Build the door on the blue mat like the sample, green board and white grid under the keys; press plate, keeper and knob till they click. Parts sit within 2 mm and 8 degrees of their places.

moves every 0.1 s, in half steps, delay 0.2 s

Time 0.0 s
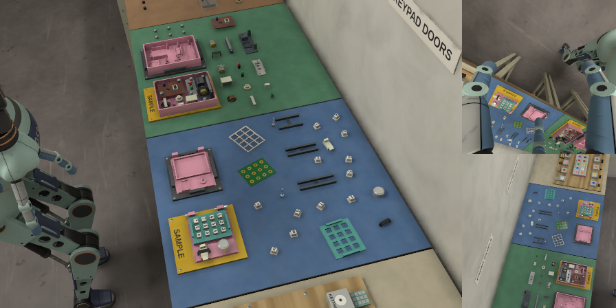C548 R393674386499600500472500596142t500418647i571541647m429541647e358561448

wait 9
Rt500501500i499500500m501500500
R501500506500502500500t500512500i490494500m510494500
R504500519500506500500
R513500548500512500500t500510499i491495499m509495499
R521500578500520500500t500507499i491495499m509495499
R527500606500530500500t500506500i490495500m510495500
R531500625502536499500t500505500i490494500m510494500
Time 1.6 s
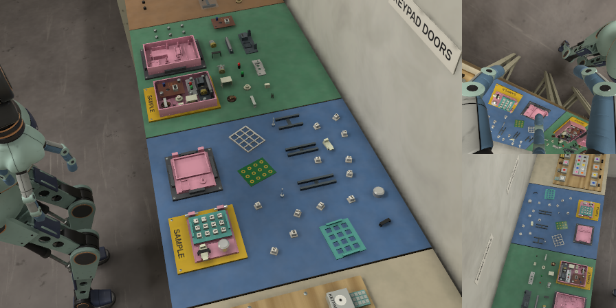C548 R395674393499600500479500598121t500431647i559534647m441534647e358560451

R533500633502538499500t500506500i489494500m511494500
R533500633502538499500t500507500i490494500m510494500
R533500637503538501500t500508500i490494500m510494500
R534500635503538501500t500509500i496497500m504497500
R535500636502538499500t500509500i496497500m504497500
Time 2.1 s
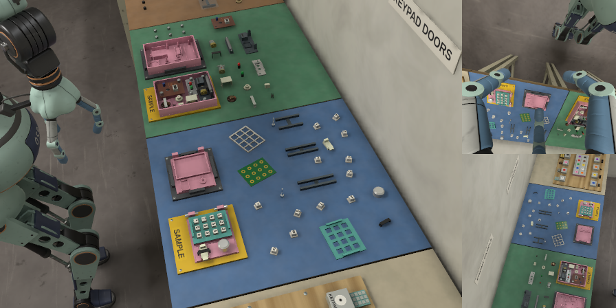C548 R404674427499600499512501599090t500441646i544525647m456525647e352556467

R535500636503538498500t500509500
R535500636503538498500t500499500i497499500m503499500
R535504636504538500500t500510499i484491496m516491496
R535518636504538500500t500504499i499500499m501500499
R536532638503540501500t500512498i488493497m512493497
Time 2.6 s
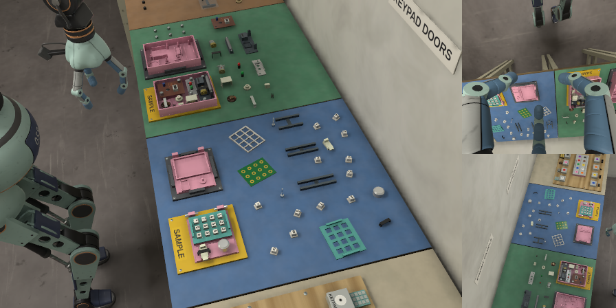C548 R413674463500600498546502589075t500451647i538522647m462522647e348555474

R535546636503538501500t500499500i507504501m493504501
R535558632503536498500
R530560616503532498500t500496501
R524556592503526501500
R516546557503518501500
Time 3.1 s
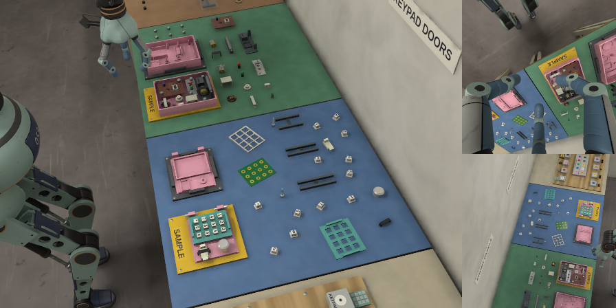C548 R423685499500600499574501568067t500457646i535520646m465520646e362559481

R509532529
R504516511502502499500
hold
hold
hold
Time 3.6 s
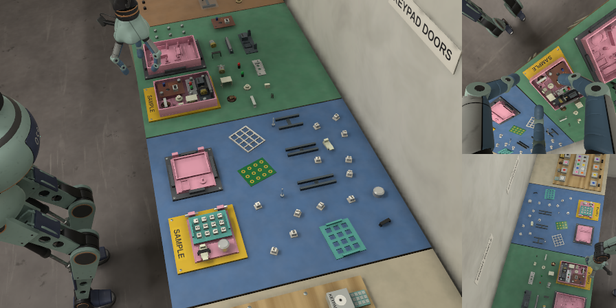C548 R426694510499600499581501559071t500456646i537522646m463522646e373565489

hold
R500498500
Re491506496
Re485512494
Re483516494
Re482514492
Re482516492
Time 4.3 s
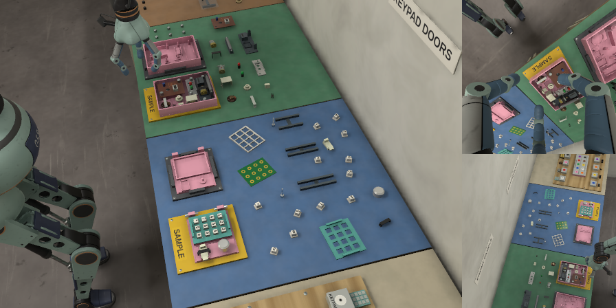C548 R426694510499600500581501559071t500456646i537522646m463522646e372567488

Re482518492
Re479520491
Re478524489
Re476526490
Re476526490
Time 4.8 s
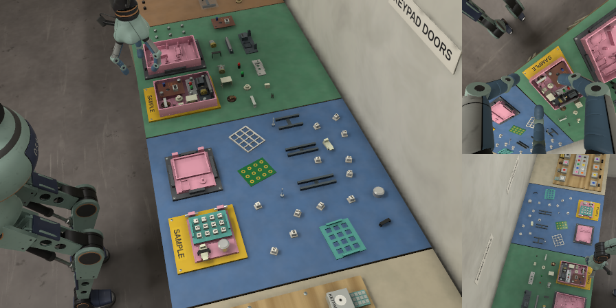C548 R426694510500600500581501559071t500456646i537522646m463522646e367572486

Re476528490
Re478528489
Re478530489
R500498500e478530489
Re479532491
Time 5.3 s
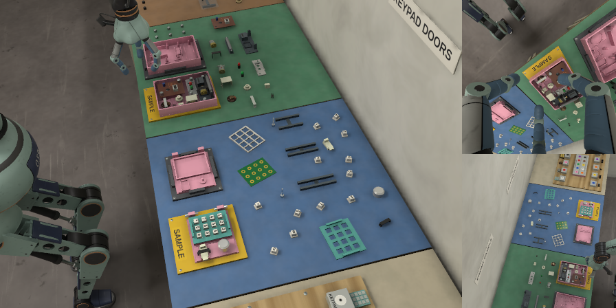C548 R426694510500600500581500559071t500456646i537522646m463522646e361579483

Re481532490
Re482534492
Re482534492
R500500500502500499500e482534492
Re483534491
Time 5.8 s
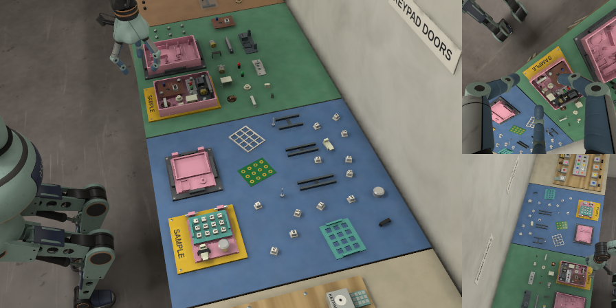C548 R426693510500600500581500559071t500456646i537522646m463522646e356588481

Re484536493
Re487538493
Re487540493
R498500501e487540493
Re490540494
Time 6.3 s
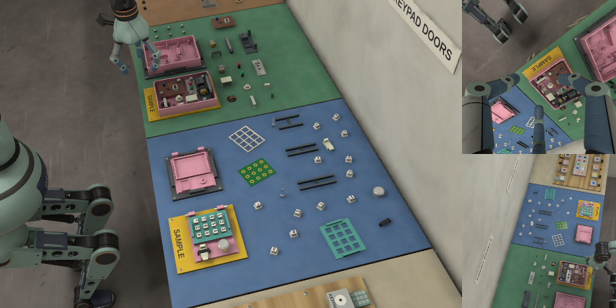C548 R426693510500600500581500559071t500456646i537522646m463522646e351598479

Re492540493
Re493540495
R500502500e493540495
Re495540496
Re496534497
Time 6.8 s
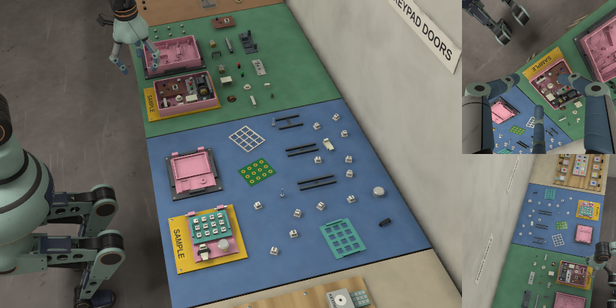C548 R425693510500600500581500559071t500456646i537522646m463522646e348609477

Re499526498
Re500520500
Re500516500
Re500514500
hold
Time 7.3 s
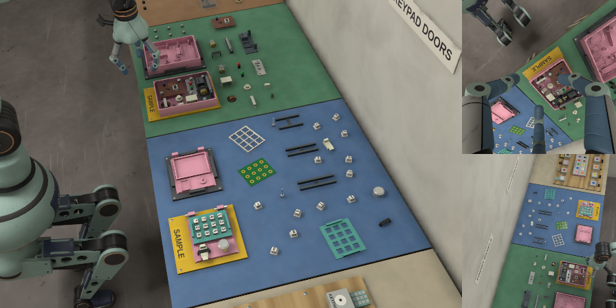C548 R425694510500600500581500559071t500456646i537522646m463522646e346617476

R502502499
Re503506501
R500502500
hold
hold
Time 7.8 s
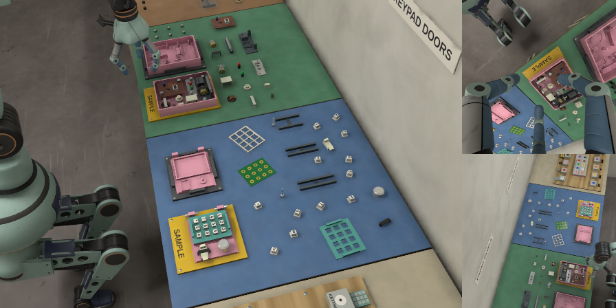C548 R426694510500600500581500559071t500456646i537522646m463522646e346619476

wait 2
B501498500
B503495499
B506491499
B509487498
B511483498
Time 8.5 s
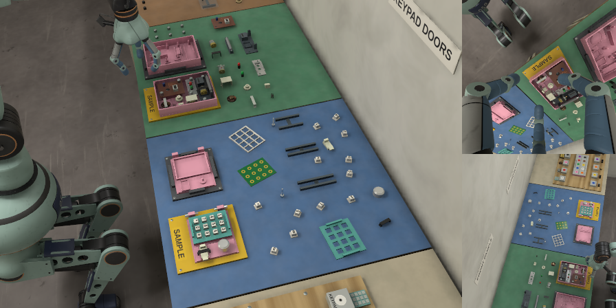C548 R426694510500600500581500559071t500456646i537522646m463522646e347620475

B512479498
B515476497
B517473497
B519470496
B520467496
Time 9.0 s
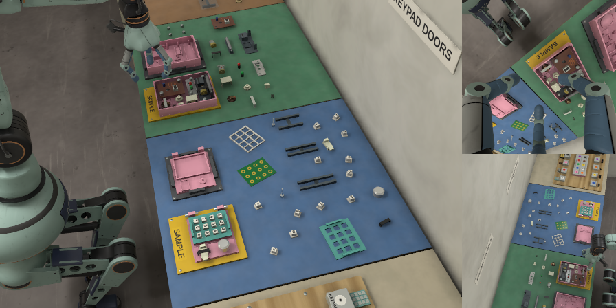C548 R435694501500600500581500558071t500456646i537522646m463522646e356620467

B521466496
B522464496
B523463496
B523462495
B524461495
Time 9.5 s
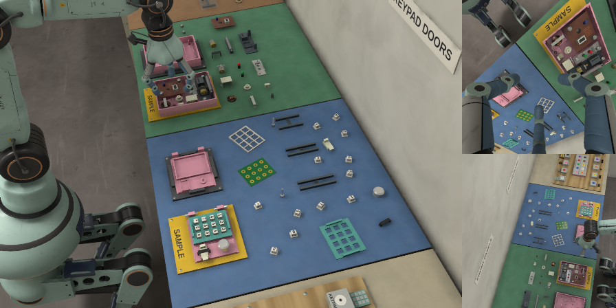C548 R451694485500600500582500557071t500456646i537522646m463522646e371620453

B524462495
B523462496
B523463496
B522464496
B521466496
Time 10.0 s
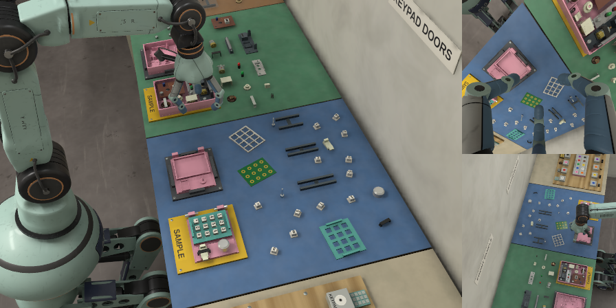C548 R470694467500600500583500555071t500456646i537522646m463522646e389620436

B520468496
B519470496
B517473496
B515476497
B512479498
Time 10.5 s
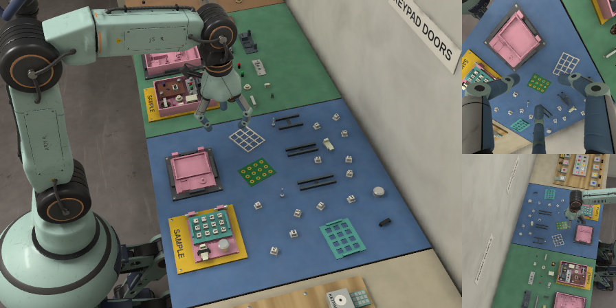C548 R485694450500600500584500554071t500456646i537522646m463522646e404620420

B510483498
B508487498
B506491499
B503495500
hold
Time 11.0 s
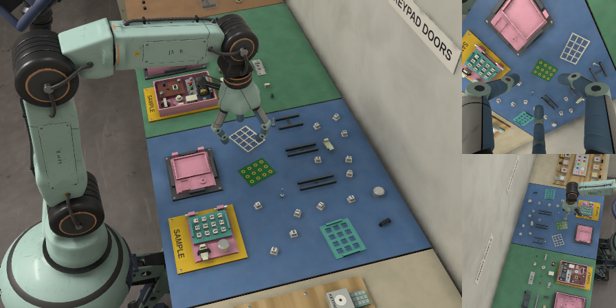C548 R494694441500600500585500553071t500456646i537522646m463522646e413620411

hold
hold
hold
R500502500
R500506500
R503522501
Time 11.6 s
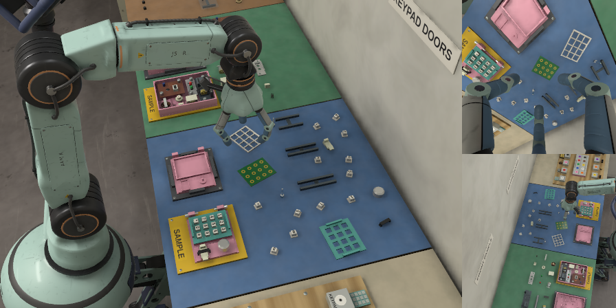C548 R495694440500600500585500553071t500456646i537522646m463522646e414620410

R505540502
R508556502
R508566502
R505576502
R503576501
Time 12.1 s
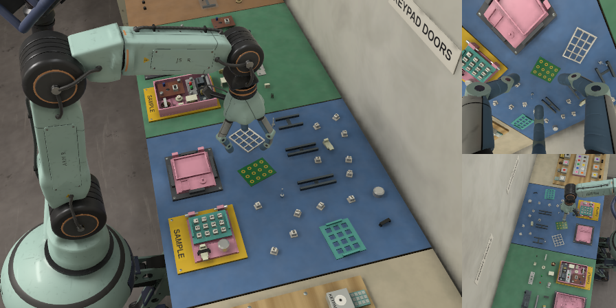C548 R496702440500600500585500553071t500456646i537522646m463522646e416620411

R503572501
R501562502
R500548500
R500532500
R500514500
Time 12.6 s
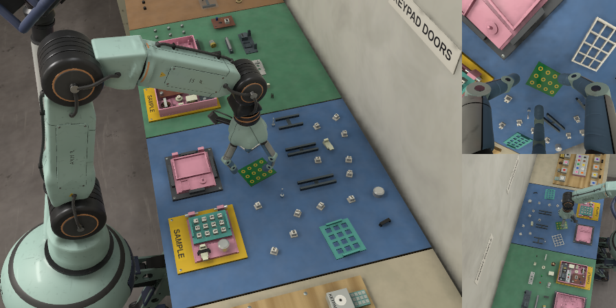C548 R497721440500600500584500553071t500456646i537522646m463522646e423622414

R500504500
hold
hold
R501512502
R501526502
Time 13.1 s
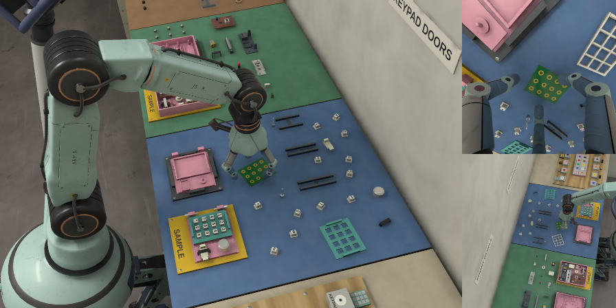C548 R497726440500600500584500554071t500456646i537522646m463522646e425622414

R503526501
R500520500
R500512500
R500506500
hold
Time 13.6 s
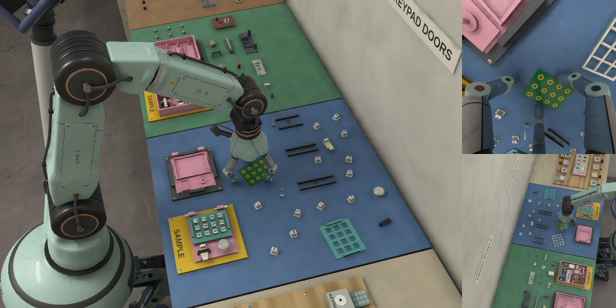C548 R497731440500600500584500554071t500456646i537522646m463522646e427623415

R500506500500500500500
hold
Rm499500501
Rt500504495i496498494m504497494
R500508500t500505494
R500508500t500505494i496498494m504497494
Rt500505494i500501502m500501501
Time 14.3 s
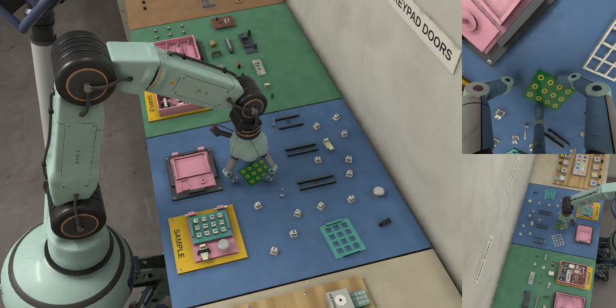C548 R497731440500600500584500554066t500459643i535520643m465520643e427623415

hold
Rt500503497
hold
Rt500501499
Rt500501499
Rt500500502i498499500m503499500
Rt500500504i494497499m507497499
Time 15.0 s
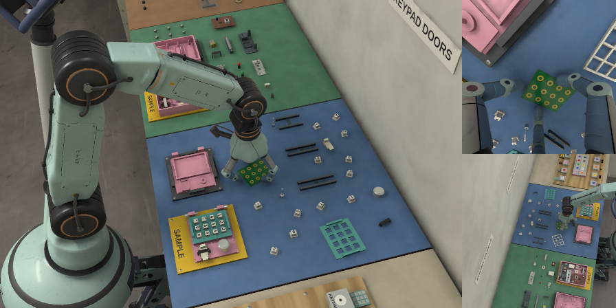C548 R497731440500600500584500553061t500466635i535520643m464520642e427623415

Ri493496498m508497498
Rt500501501m508497498
R500496500t500501500
R500488500
R500482500
R500482500
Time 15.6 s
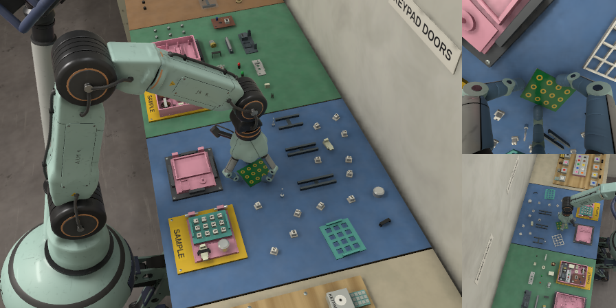C548 R498731440500600500585500553059t500467639i536518643m465518642e427623415

R500480500
R500478500
R498472501
R496468500
R483476503499504503500
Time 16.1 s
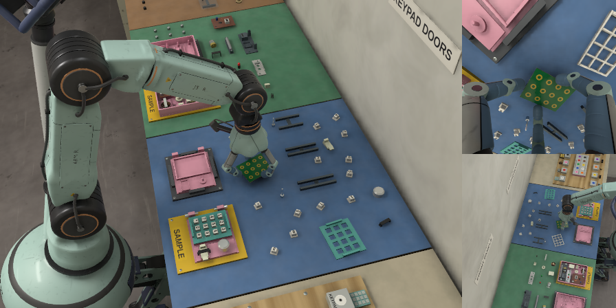C548 R498726440500600500584500553059t500467639i536518643m465518642e425622414

R466486505498508505500
R441494510498514505500
R418498514498520508500
R403500515496522509500
R399500515497524511500
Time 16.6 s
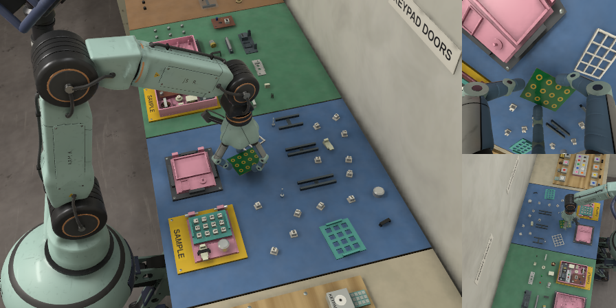C548 R490721442498600499588503548059t500467639i536518643m465518642e419621412

R399500515497524511500
R405500514497522511500
R424500512498518508500
R448500509497512506500
R471504505498506505500
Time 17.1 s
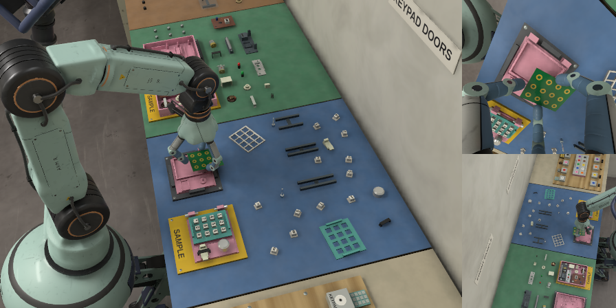C548 R463721446489599497595511528059t500467639i536518643m465518642e406619403

R489506501
R498510501
R500514500
R500510500
hold
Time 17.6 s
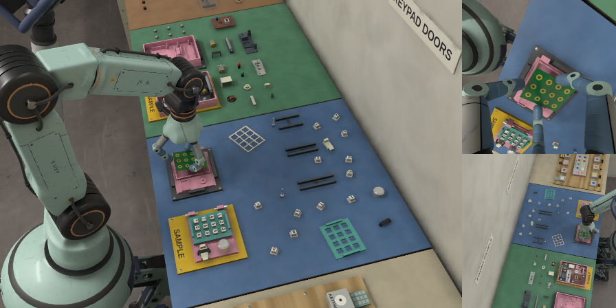C548 R456722447486599497596514523059t500467639i536518643m465518642e405619401

hold
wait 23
R501506502500502500500
R501512502
R500512500500502500500
R500508500
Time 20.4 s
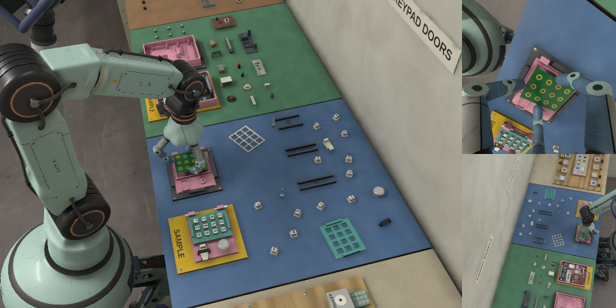C548 R456724447486599497597514522059t500467639i536518643m465518642e405619401

R500506500
R500506500
R500504500
R500504500
R500502500
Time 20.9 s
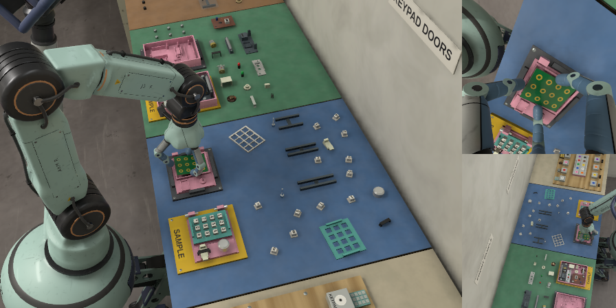C548 R456726447486599497597514521059t500467639i536518643m465518642e407619402

hold
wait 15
Rt500498502i495500500m505500500
Rt500493506i499502503m500502503
Rt500490507i502504504m497504504
R500500500t500492505i503504503m496504504
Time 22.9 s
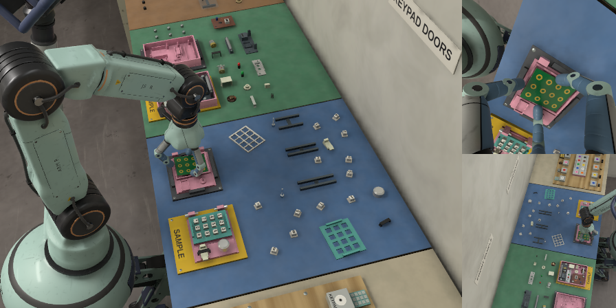C548 R456727447486599497597514521060t500466640i536518643m465518642e407619403

Ri503505502m496505503
Ri504505502m495505503
R500500500500500500500i504505502m494506503
R500498500i505505502m493506502
R502490499m493506501
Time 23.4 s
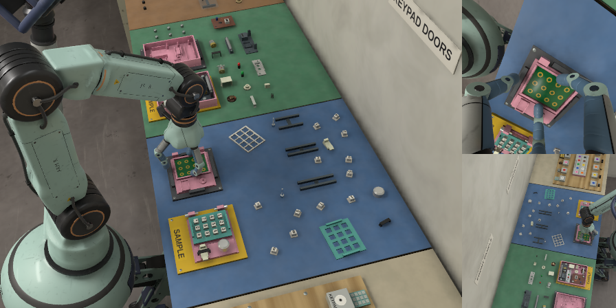C548 R456726447487599497597514521067t500456646i536520646m466519646e406619402

R502484499m494505501
R500480500i499499499m500500499
R498482501i498498499m502497499
R500488500i498498499m503497499
hold
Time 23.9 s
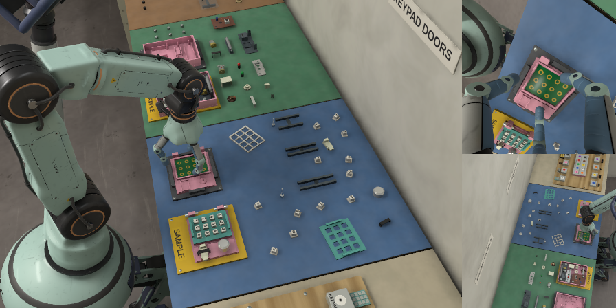C548 R456722447487599497597514521076t500456646i539524647m460525647e405619401

R501500502
Ri500499500
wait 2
R500498500t500497500i502501500m498501500
R503496501500502500500
R511498508499510498500
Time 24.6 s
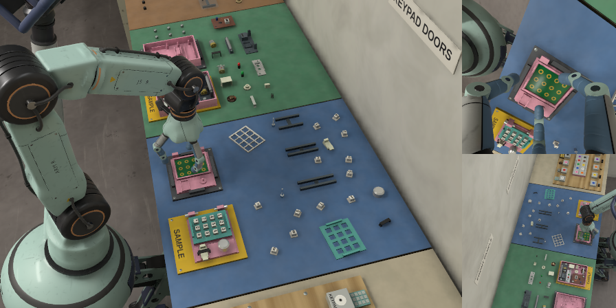C548 R456721447486599497597514521073t500456646i538522647m461522647e404619400

R524500519498520497500
R547500540497540495500
R571500557495558491500
R586500569494572490500
R591500573497578490500
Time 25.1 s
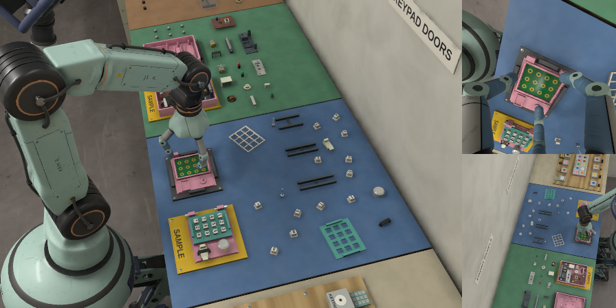C548 R461720452488599498599512505077t500453646i540523647m460523647e409619404

R594500574499580489500
R590500571499576489500
R568500556500558491500
R547502540502542492500
R525510520502522495500
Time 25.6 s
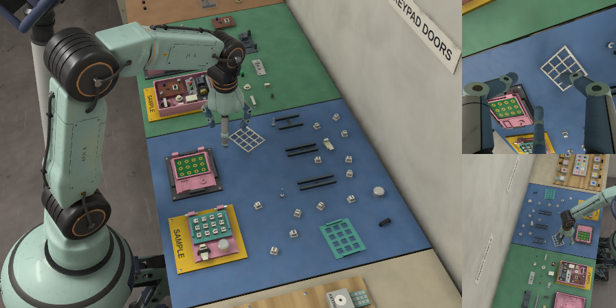C548 R486721471496600499579502439077t500453646i540523647m460523647e428624419

R510518506501508497500
R503520501
R500518500
R500512500
hold
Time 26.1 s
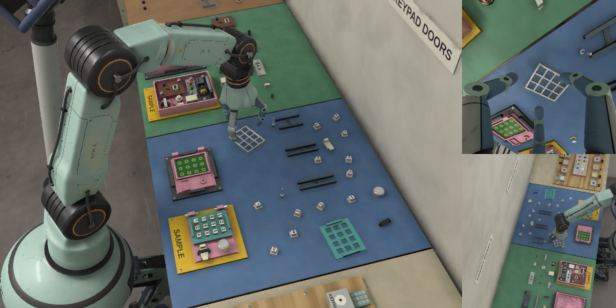C548 R493724476500600500565500424077t500453646i540523647m460523647e433626424

hold
hold
R502514499
R503526501
R503526501
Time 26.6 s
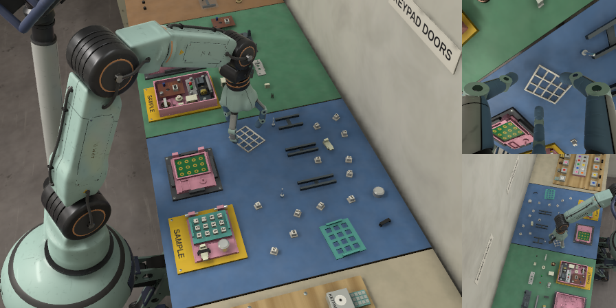C548 R493726476500600500565500424077t500453646i540523647m460523647e433627424

R501518502
R500512500
R500506500
hold
Ri501501500
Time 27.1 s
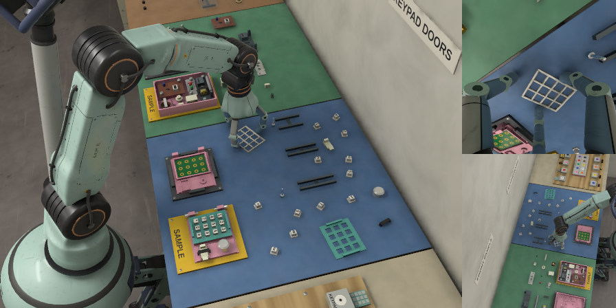C548 R493731476500600500565500424077t500453646i540523647m460523646e435628425

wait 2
R500506500t500505498i496498497m504498497
hold
R500506500t500506496i495497496m506496495
Rt500506494i494497494m506496494
Ri499500500m501499500
Rt500505494m500501502
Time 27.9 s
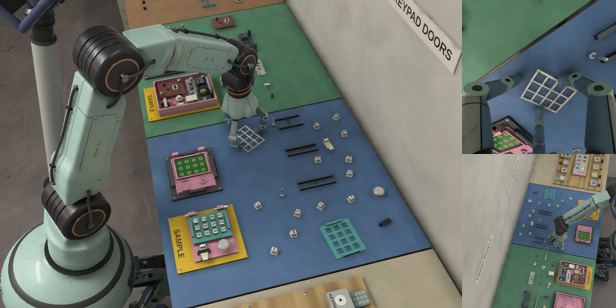C548 R493731476500600500565500424067t500459643i537521643m464520642e435628426

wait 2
Rt500501499
Rt500501499
hold
Rt500500503i496498499m504498499
R500496500t500500504i492496498m508496498
R500490500
R500484500
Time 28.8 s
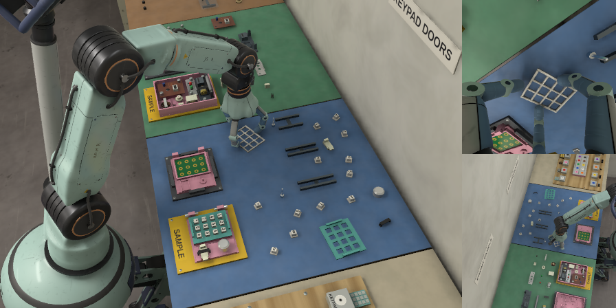C548 R493731476500600500565500424061t500466636i536520643m465520643e435628426

R500482500
R501480502
R501476502
R500472500
R495468496501498502500
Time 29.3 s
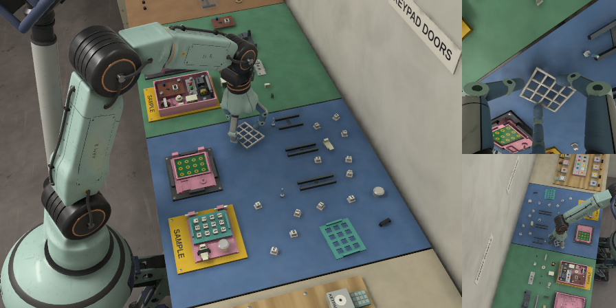C548 R493727476500600500565500424060t500466639i536518643m465518642e434627425

R484476488501488502500
R471488477498476501500
R450494459498458501500
R430498445499442503500
R415500433500430504500
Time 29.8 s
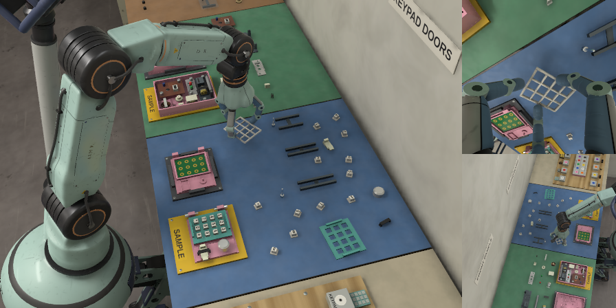C548 R490721474499600500572500431059t500466639i536518643m465518642e430625421

R411500431501426506500
R410500429501424506500
R414500431500428504500
R430500445500442504500
R448502460500456504500
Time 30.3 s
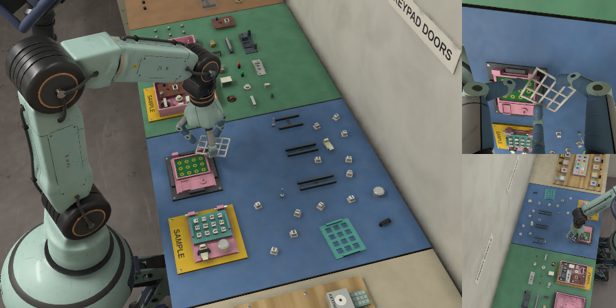C548 R468721457496600499599504487059t500466639i536518643m465518642e412619405

R469506478500474504500
R488508491501490502500
R496512497
R499514498
R500510500498500501500
